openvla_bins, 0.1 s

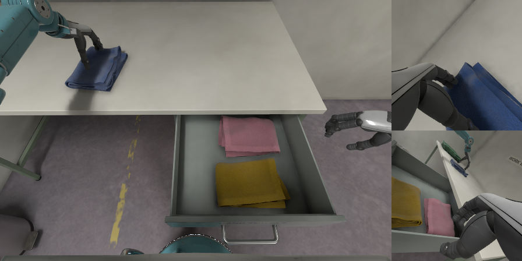R 383 23 478, -20 42 89, -82 -56 8, 50, tips 15 15 125, 21 79 125, 4 80 125. L -361 -262 641, 0 54 84, -10 84 -54, 92, tips 15 7 124, 21 -100 126, 4 -100 126. Base. Head 0 57. Camera 1254, 0 -54 -84

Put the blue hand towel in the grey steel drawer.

128 128 128 128 128 128 133 128 128 128 128 128 128 128 128 128 128 130 132 127 127 127 244 128 128 128 128 128 128 128 128 128 128 128 128 128 128
